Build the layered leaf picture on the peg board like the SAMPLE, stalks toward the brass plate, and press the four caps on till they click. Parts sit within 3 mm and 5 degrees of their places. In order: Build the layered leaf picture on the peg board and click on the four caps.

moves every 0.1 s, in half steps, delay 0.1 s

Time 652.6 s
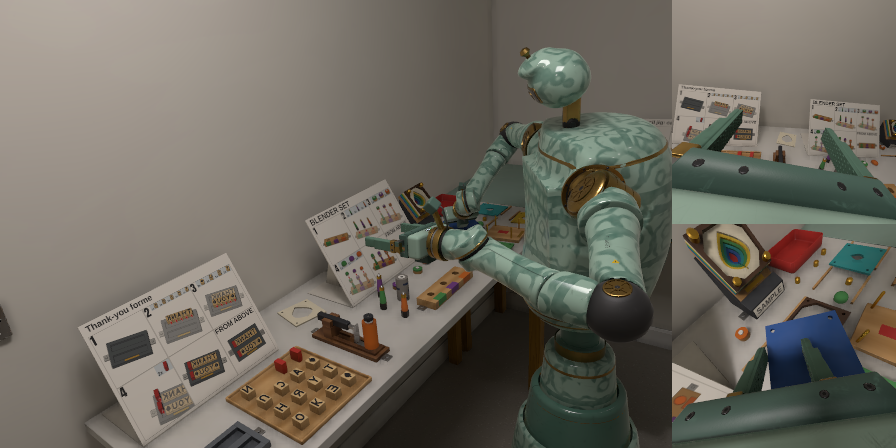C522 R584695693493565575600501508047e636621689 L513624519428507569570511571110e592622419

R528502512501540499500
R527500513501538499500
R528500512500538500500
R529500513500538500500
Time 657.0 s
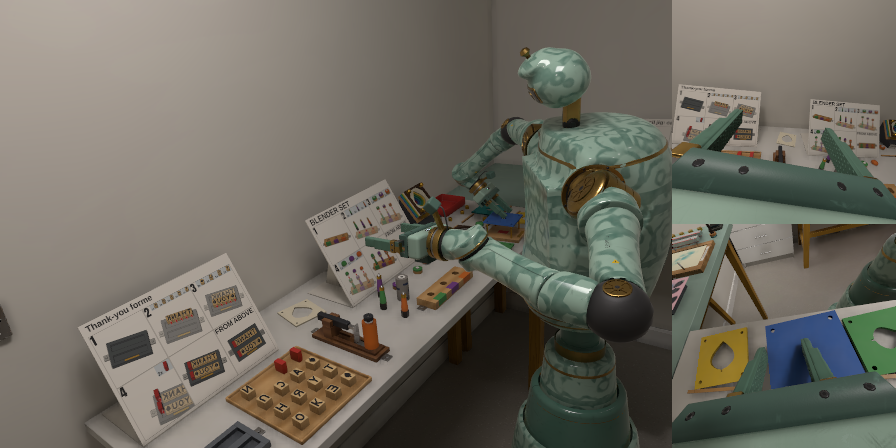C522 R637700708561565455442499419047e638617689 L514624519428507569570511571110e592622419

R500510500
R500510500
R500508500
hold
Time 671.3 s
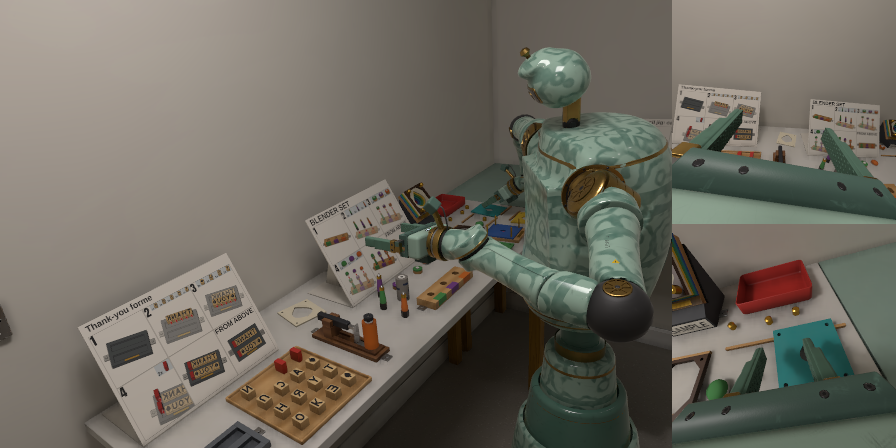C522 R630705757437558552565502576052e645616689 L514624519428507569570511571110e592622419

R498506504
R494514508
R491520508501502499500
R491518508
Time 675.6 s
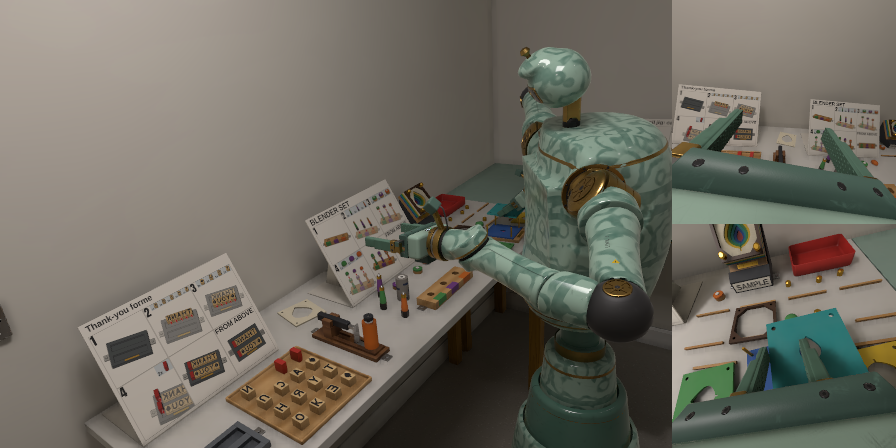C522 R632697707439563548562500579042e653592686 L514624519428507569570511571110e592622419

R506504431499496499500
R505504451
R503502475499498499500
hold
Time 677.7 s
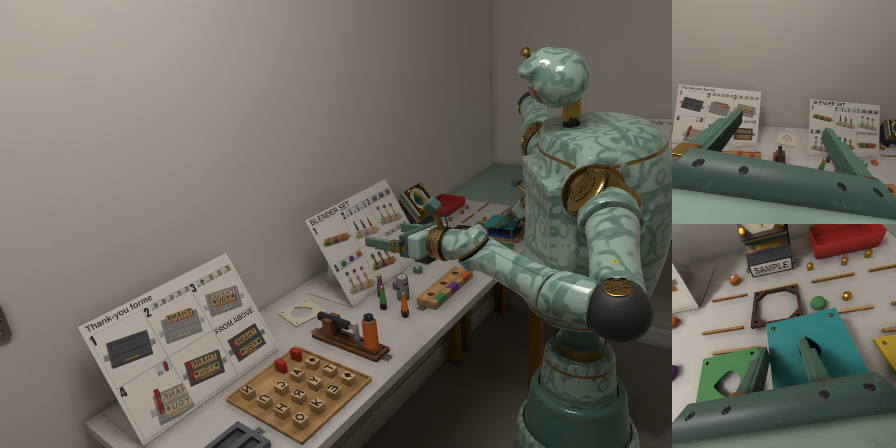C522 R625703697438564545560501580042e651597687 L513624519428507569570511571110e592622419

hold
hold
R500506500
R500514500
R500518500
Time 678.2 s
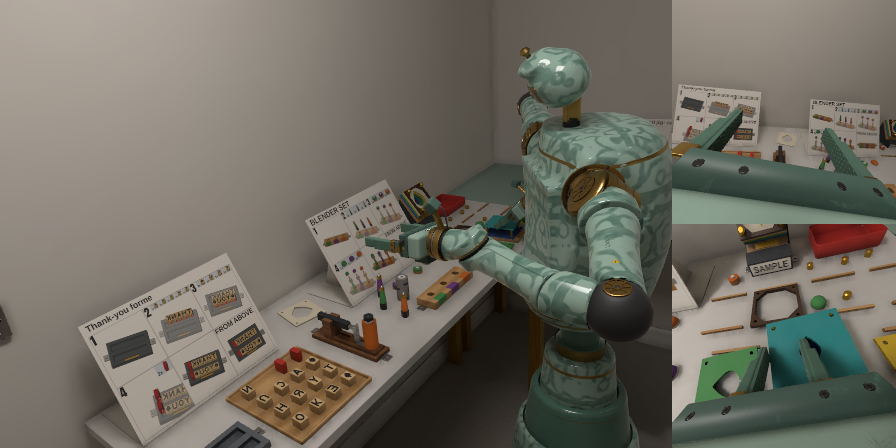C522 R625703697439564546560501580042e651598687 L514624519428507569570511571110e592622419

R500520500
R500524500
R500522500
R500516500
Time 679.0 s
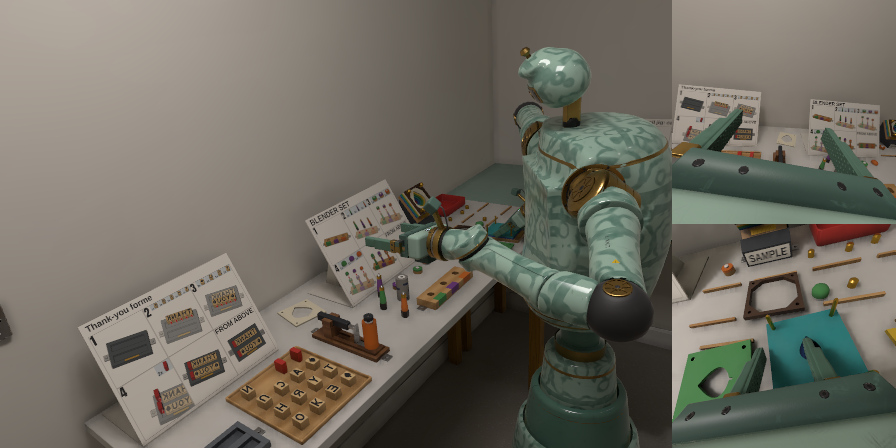C522 R625711697438564545560501580052e649606688 L514624519428507569570511571110e592622419

hold
R501500499
hold
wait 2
R500494500 L500494500
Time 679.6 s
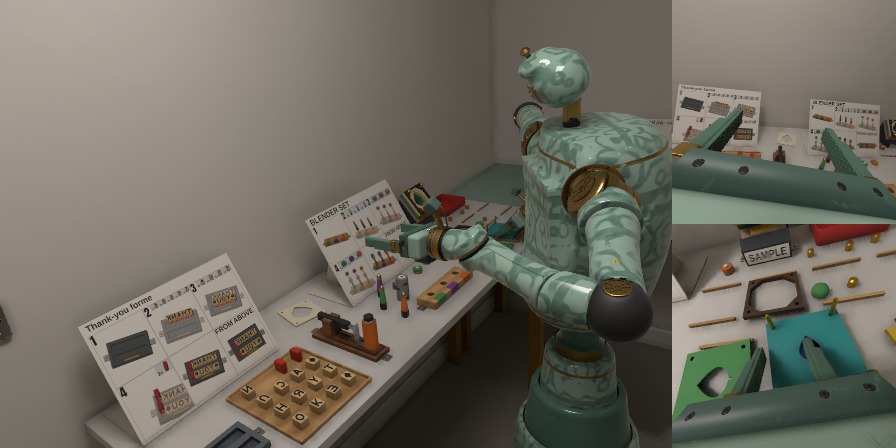C522 R625711697439564545560501580052e649606689 L513624519428507569570511571110e592622419

R500482500e497484500 L501480499e501478499
R500464500e496468501 L501462499e503460500
R503452500e496454501 L503450500e503448500
R500448500e497452500 L503450500e501446501
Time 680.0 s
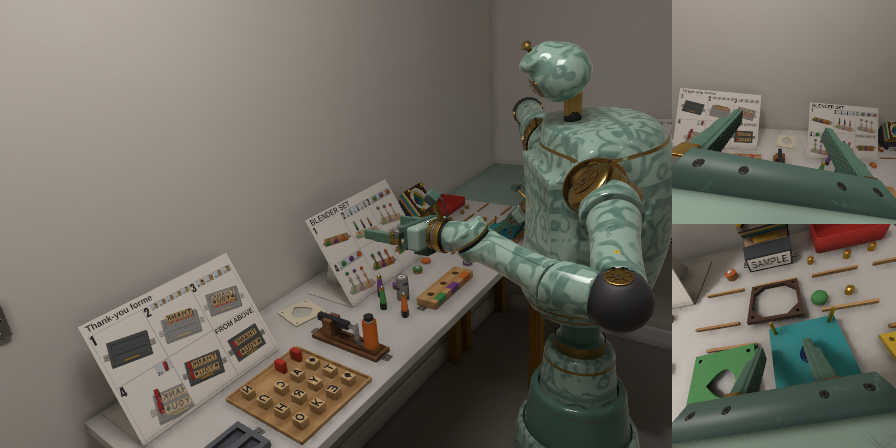C522 R625705697439564546560501580052e648602689 L514618519428507569570511571110e592618419

R500452500e499454501 L500452500e501448501
R500462500e499464501 L497462500e501454501
R500478500e497480500 L499480499e501470501
hold
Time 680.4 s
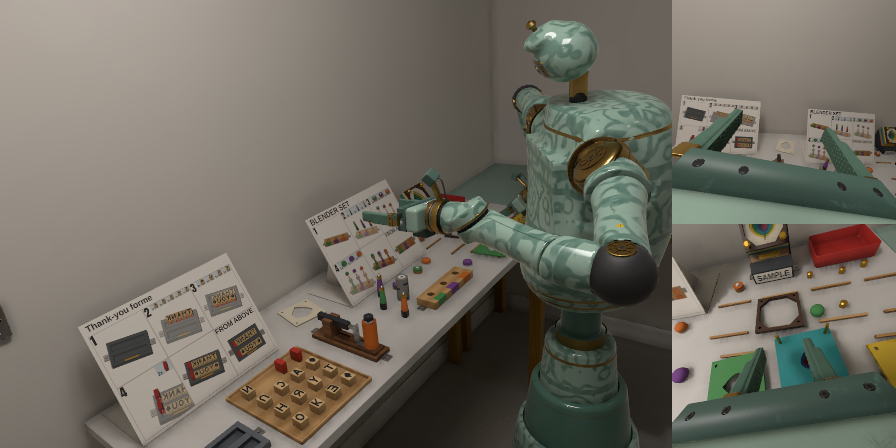C522 R625696697439564545560501580052e648592689 L514609519428507569570511571110e592607420

L500500500
hold
hold
hold
R497504489500500500497
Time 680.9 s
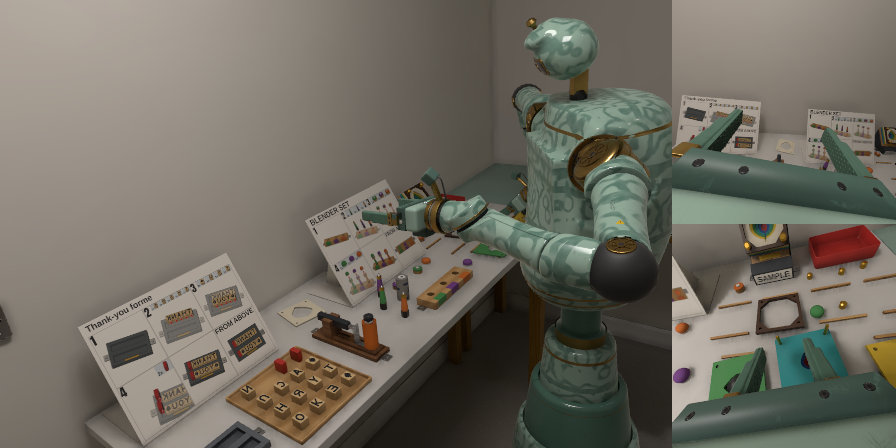C522 R625696697439565545560501580052e647591689 L513609519428507569570511571110e592606420

R494512473499500499500
R490520457496498496497
R487524449496498496500
R486526444496498496500
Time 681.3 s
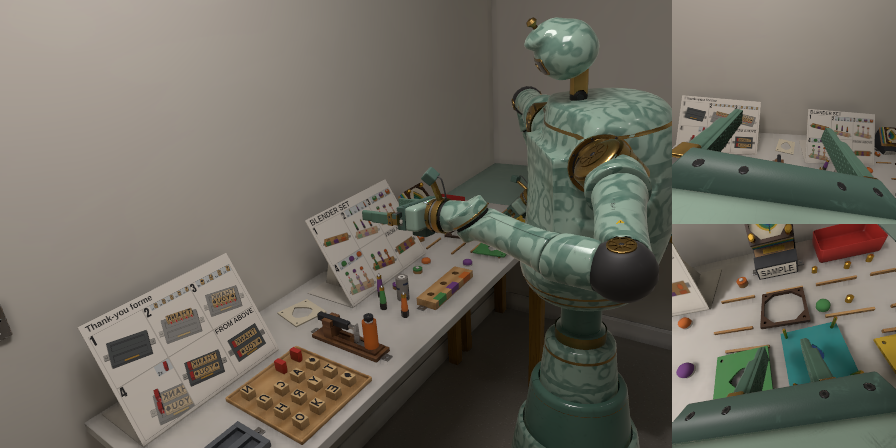C522 R624698692439566544560501580046e647594689 L514609519428507569570511571110e592606420

R487524446496496496500
R491520456496498496500
R494514467497498497500
R496508484499498499497
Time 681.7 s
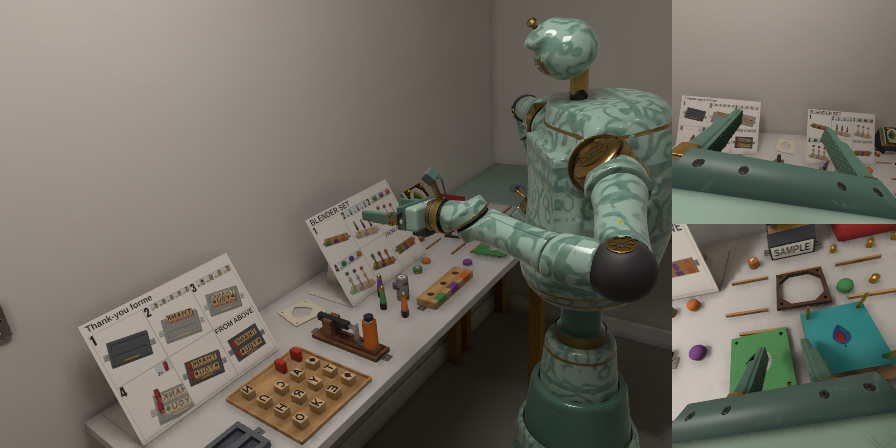C522 R621703681441569541558501581046e647600689 L514609519428507569570511571110e592606420

hold
R500500500
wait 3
R496506504
R490514507
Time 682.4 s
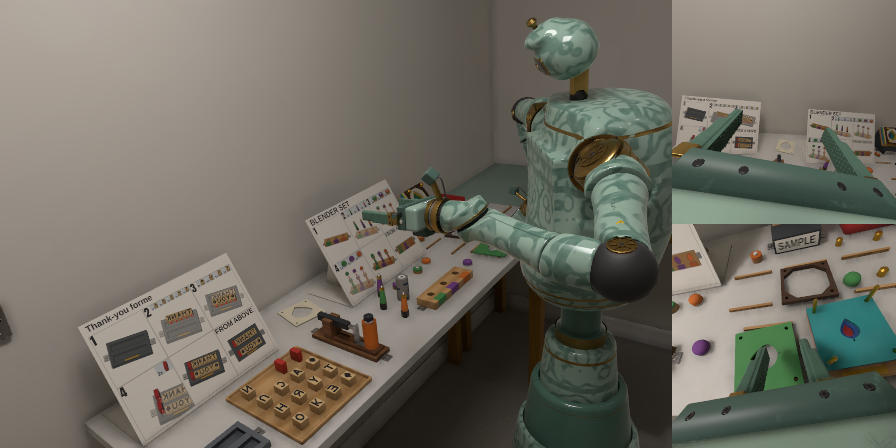C522 R620704679441570540557502582043e647601689 L514609519428507569570511571110e592606420

R488518508
R490518507
R491518505
R493518504
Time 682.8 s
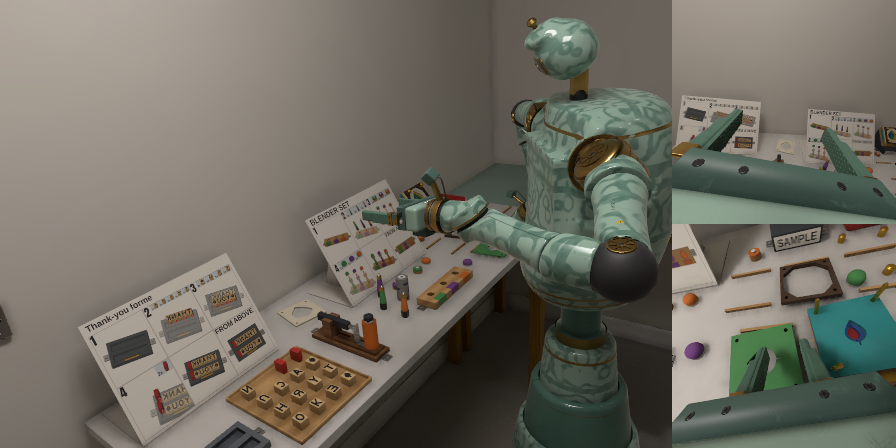C522 R618708680441570540557502582043e647604688 L513609519428507569570511571110e592606420

R497520503
R500522500
R500516500
R500506500
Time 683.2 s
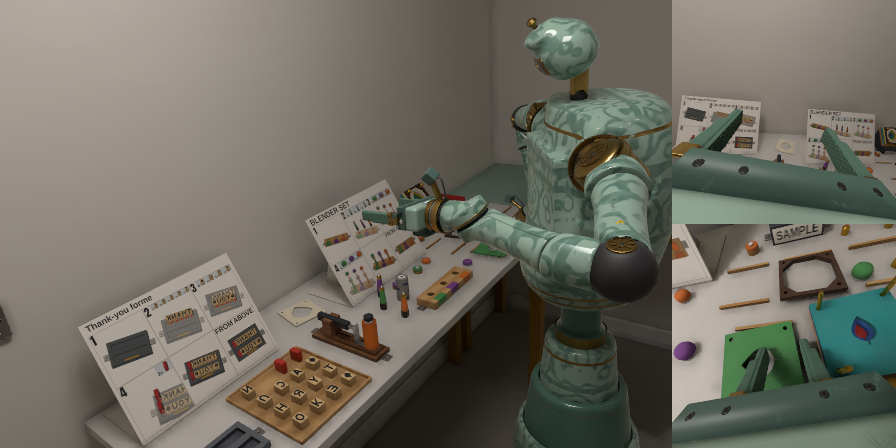C522 R617713681441570540557502582043e646608688 L514609519428507569570511571110e592606420

hold
R501500499500502500497
hold
R500500500500500500497
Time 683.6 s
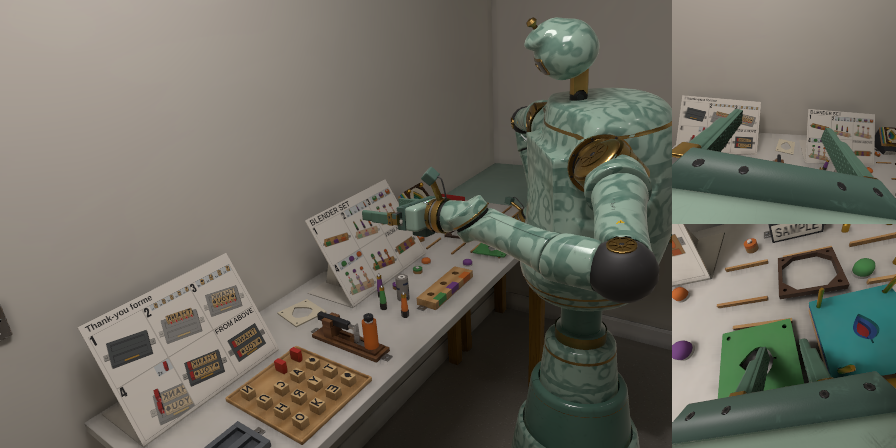C522 R617713681441570541558502582040e646609688 L514609519428507569570511571110e592606420

hold
R501498501500500500497
hold
R500500500500500500497
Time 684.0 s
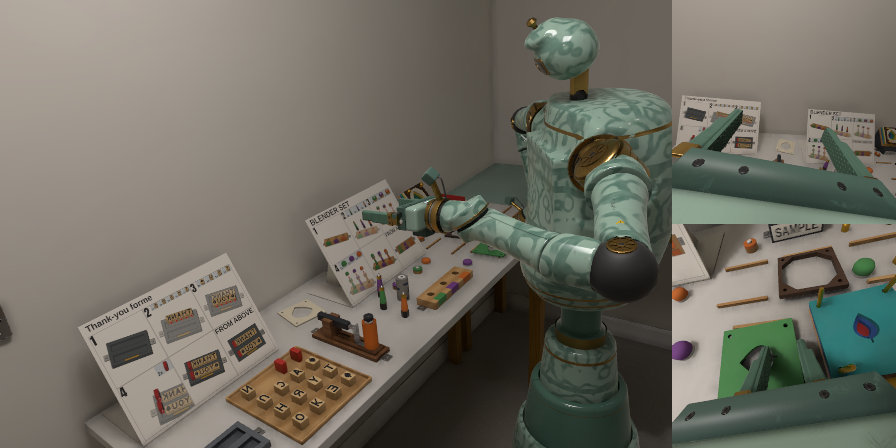C522 R617713681441570541558502582036e646609688 L514609519428507569570511571110e592606420

hold
hold
R500480500
R500458500
R501434501
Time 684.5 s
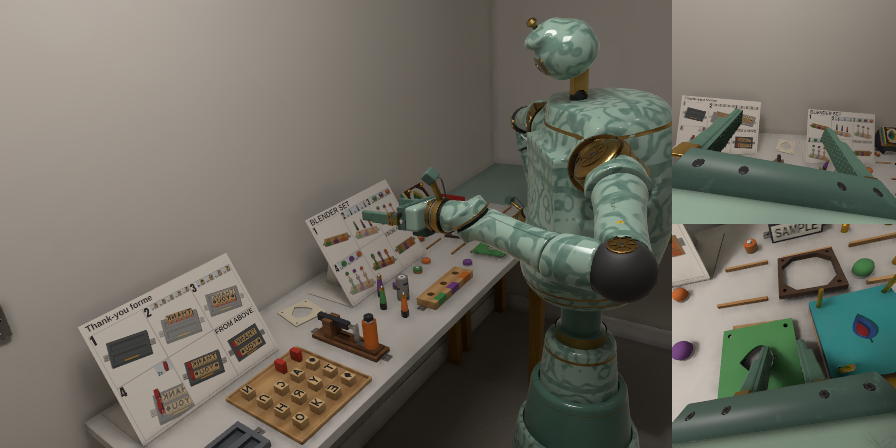C522 R617712681441570541558502582035e646608688 L514609519428507569570511571110e592606420

R501424501500504500500
R506436503500516500500
R511456506500526500500
R512478510501534501500
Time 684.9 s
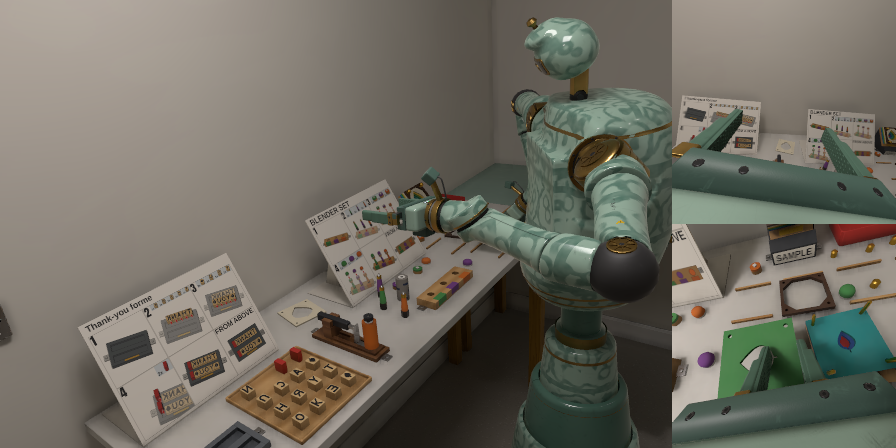C522 R618698681443570543562501579035e647594689 L514609519428507569570511571110e592606420

R512496510501536501500
R514502509500538500500
R514502509500538500500
R514502509500538500500
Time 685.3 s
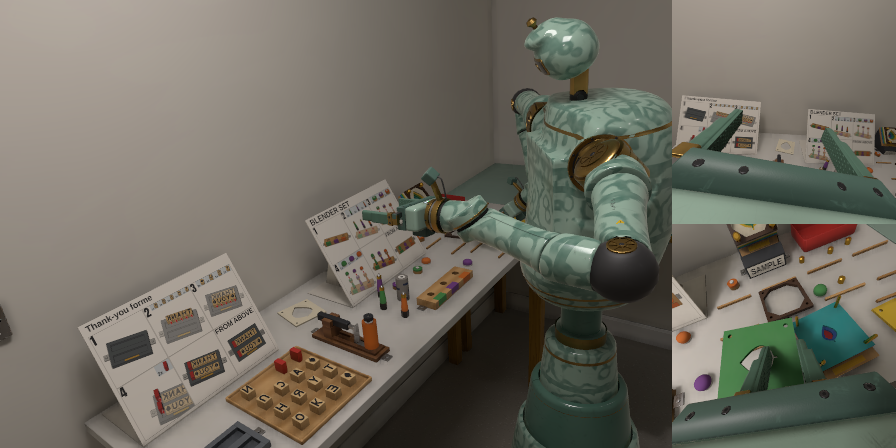C522 R621696683457570557580501560035e647595689 L514609519428507569570511571110e592606420

R514502509500536500500
R515502507500536500500
R515502507500538500500
R514502509500538500500
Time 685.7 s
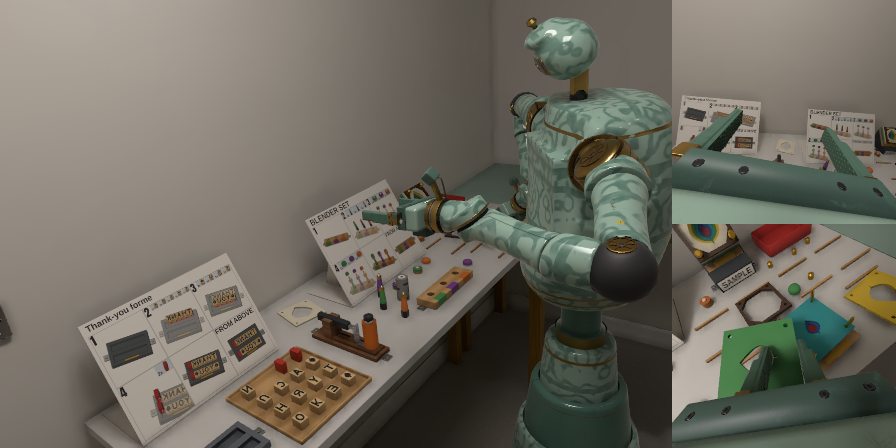C522 R624696685474570566593501536035e646598689 L514609519428507569570511571110e592606420

R514502509500538500500
R515502507501538499500
R515502507501538499500
R514502509500536500500
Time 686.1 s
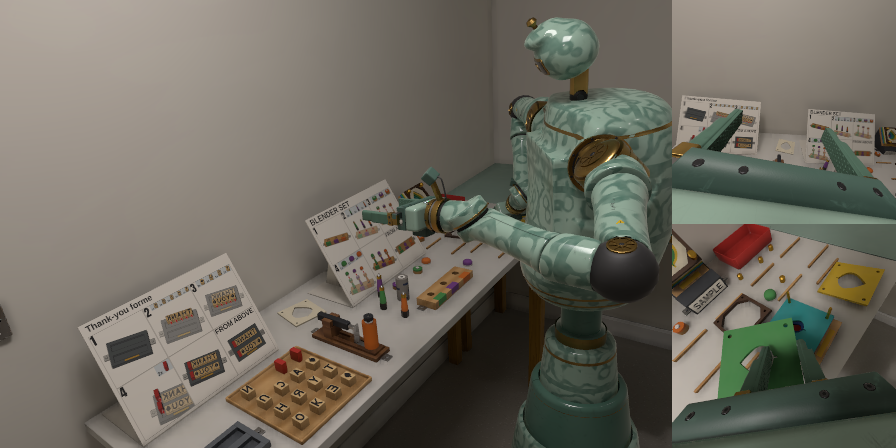C522 R627697687494570571600500509035e645600689 L514609519428507569570511571110e592606420

R513502507500536500500
R514502506500538500500
R515502507500538500500
R515502507500538500500
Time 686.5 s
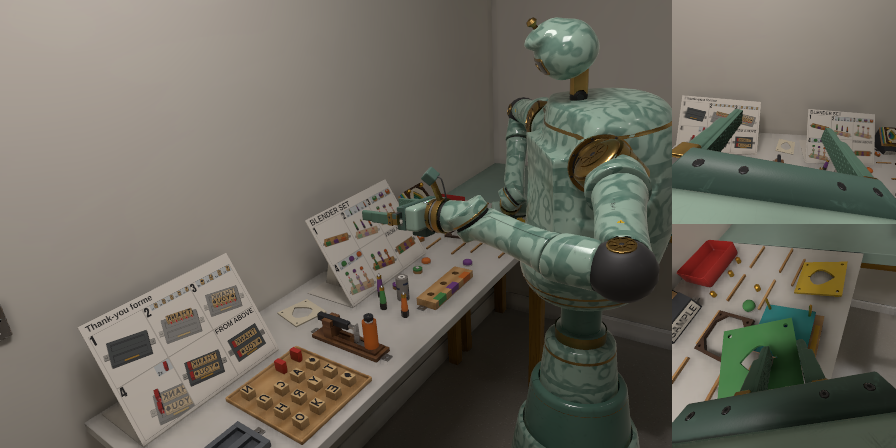C522 R630697688513570570598500481035e644602689 L514609519428507569570511571110e592606420

R515502507500536500500
R513502507500534500500
R511500506500530500500
R508500503500524500500
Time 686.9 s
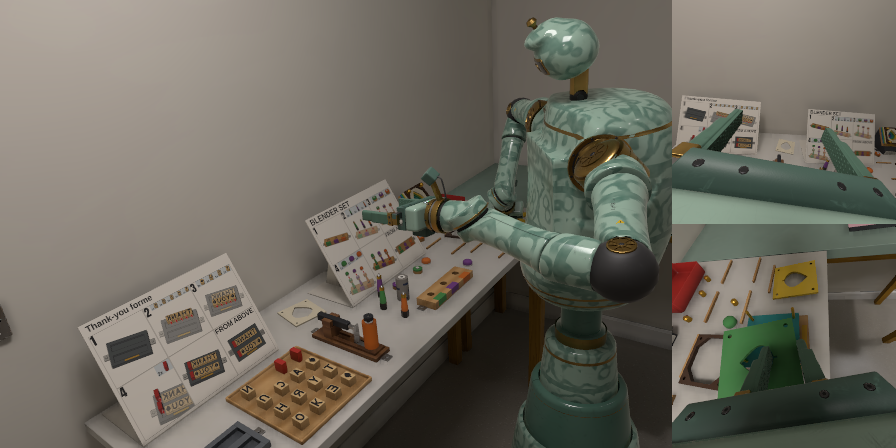C522 R633698690531570564590500456035e643602689 L514609519428507569570511571110e592606420

R507500502500518500500
R504500502
hold
hold
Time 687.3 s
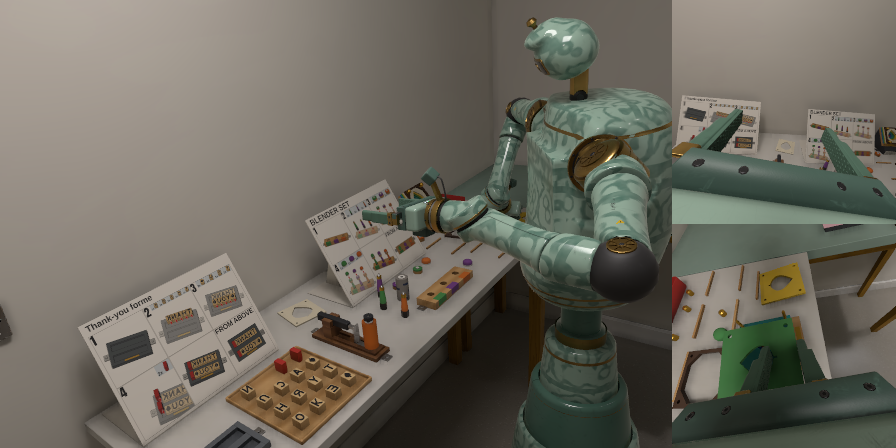C522 R634698690540570559583500444035e643601689 L513609519428507569570511571110e592606420

R508502514
R516504526
R522504532
R520504530
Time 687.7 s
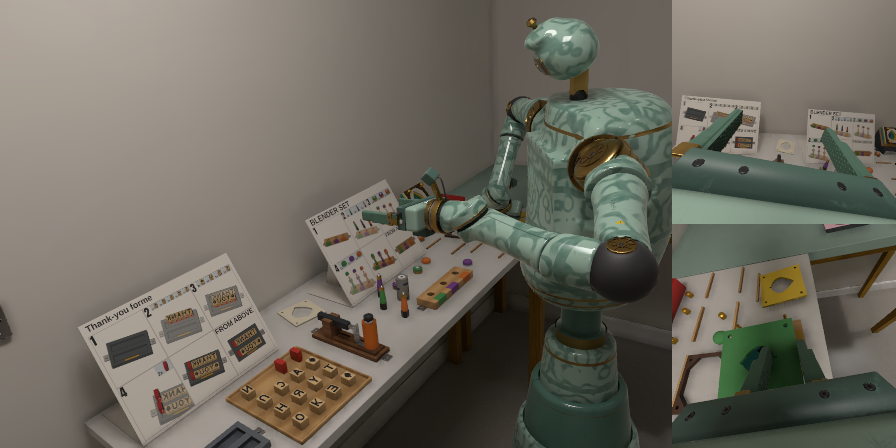C522 R636699693540570559583500444035e643600689 L513609519428507569570511571110e592606420

R518504525
R511506517
R505506509
R503508503
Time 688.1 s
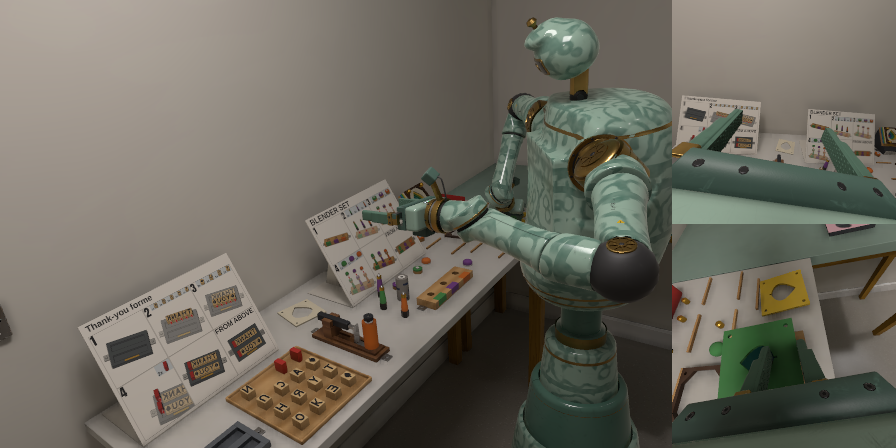C522 R640700699540570559583500444035e644598689 L514609519428507569570511571110e592606420

R501510499
R501514499
R500518500
R501524501
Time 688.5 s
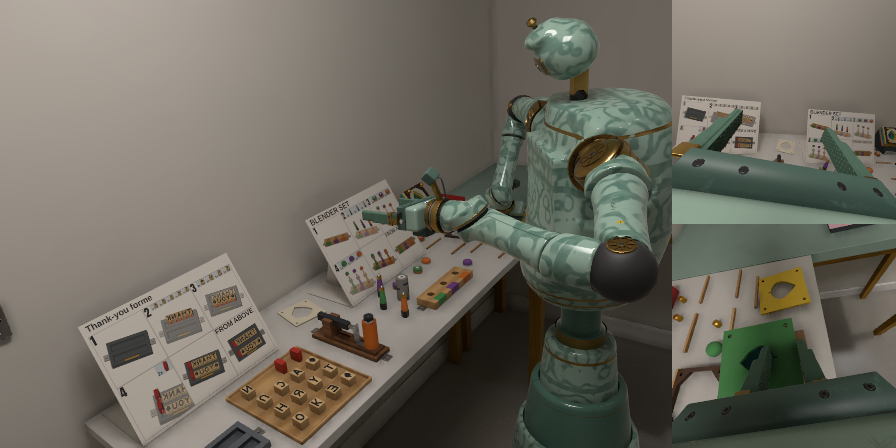C522 R640702699540570559583500444035e644600689 L514609519428507569570511571110e592606420

R500528500
R500526500
R500518500
R500510500501500501510
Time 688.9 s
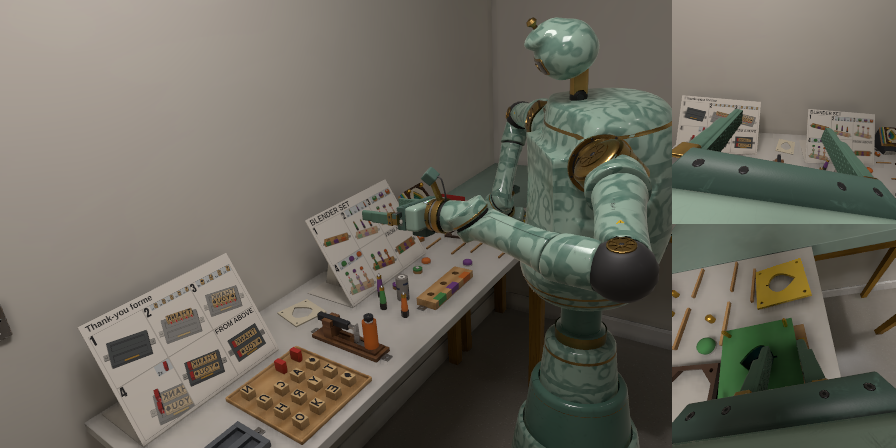C522 R640708699540570559583500444035e643605689 L514609519428507569570511571110e592606420

hold
R500502500
hold
hold
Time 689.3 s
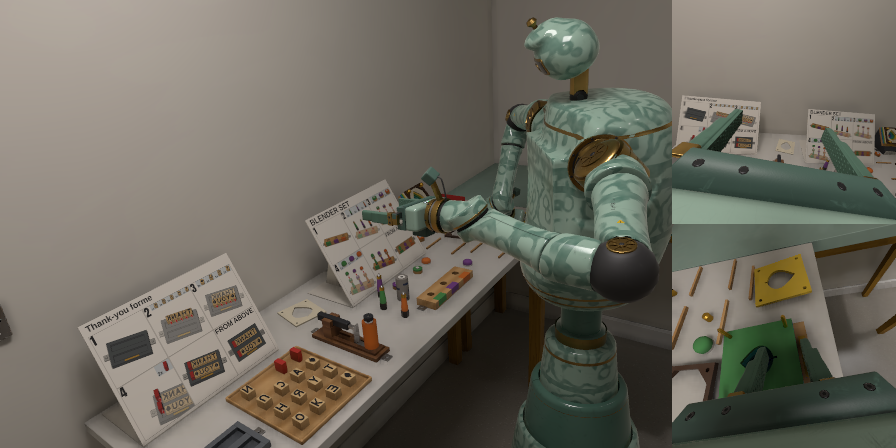C522 R640710699540570559583500444045e642606688 L514609519428507569570511571110e592606420

hold
R501480501
R501458501500498500497
R503438503499494501500
R507432504499490501497
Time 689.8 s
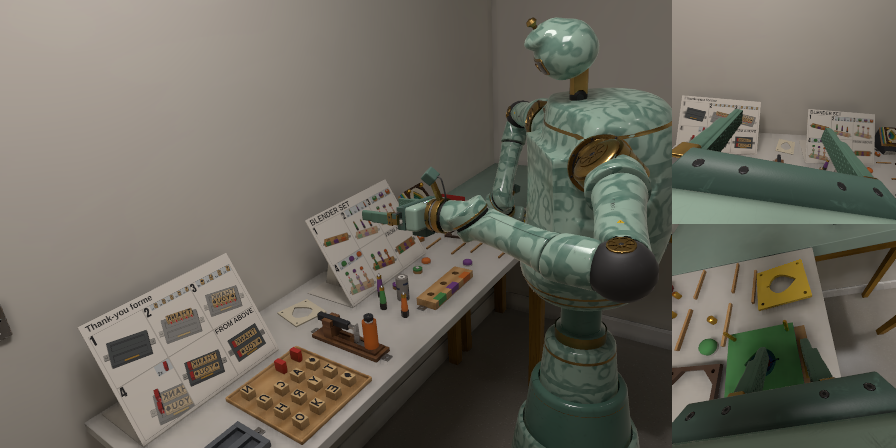C522 R640705699539570560583501445044e643602689 L513609519428507569570511571110e592606420

R514454512497480500497
R517482517497468500500
R519498520496464501500
R518500519496462501500
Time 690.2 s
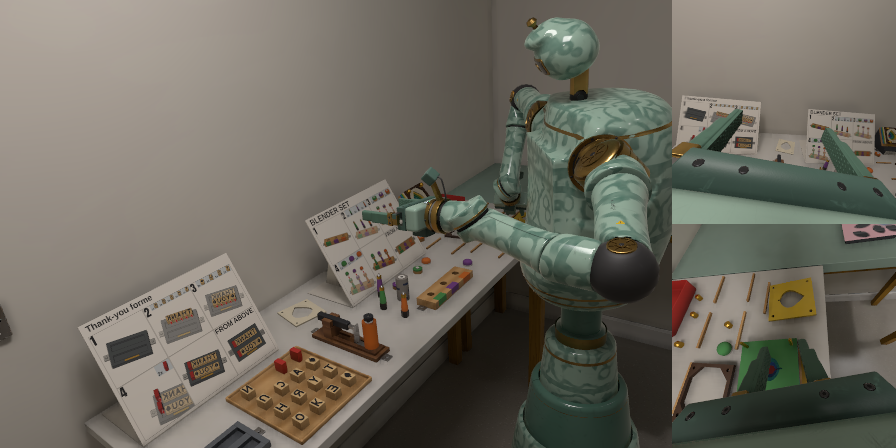C522 R642696701529572563591500458039e646591689 L513609519428507569570511571110e592606420

R518500519496462501500e511478497
R519498517496462501500
R518498519496464501500
R518500519496464501500
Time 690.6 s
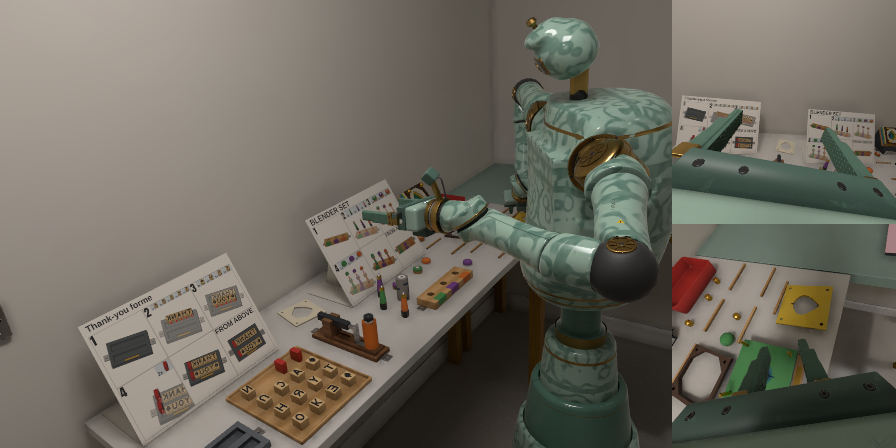C522 R646696706510574567599501484039e648586688 L514609519428507569570511571110e592605420

R518500519496462501500
R518500516494462500500
R517500517494462500500
R517498517494464500500
